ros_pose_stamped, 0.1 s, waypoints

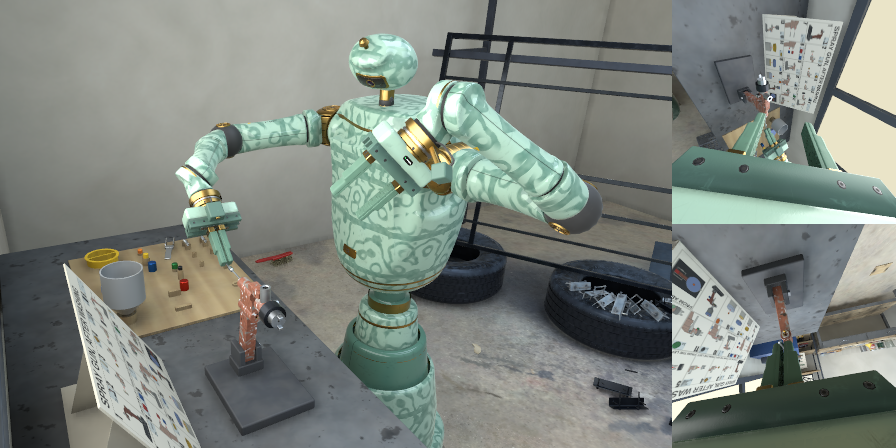R 534 97 223, 2 77 -63, -100 2 -1, 3. L 439 402 435, 62 -35 -71, 70 -18 70, 52. Base. Camera 887 1039 708, -51 -77 -37, -84 54 4
right_pose: {position: {x: 0.5336, y: 0.0971, z: 0.2232}, orientation: {x: -0.635, y: 0.644, z: 0.298, w: 0.306}}
right_gripper: {position: 0.0027}
left_pose: {position: {x: 0.4387, y: 0.4020, z: 0.4346}, orientation: {x: 0.751, y: 0.538, z: 0.161, w: 0.348}}
left_gripper: {position: 0.0517}
base: {forward: 0.0000, left: 0.0000, turn_left: 0.000}

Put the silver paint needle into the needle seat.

right_pose: {position: {x: 0.5338, y: 0.1117, z: 0.2229}, orientation: {x: -0.633, y: 0.644, z: 0.296, w: 0.311}}
right_gripper: {position: 0.0004}
left_pose: {position: {x: 0.4387, y: 0.4021, z: 0.4337}, orientation: {x: 0.750, y: 0.539, z: 0.159, w: 0.350}}
base: {forward: 0.0000, left: -0.0001, turn_left: -0.001}
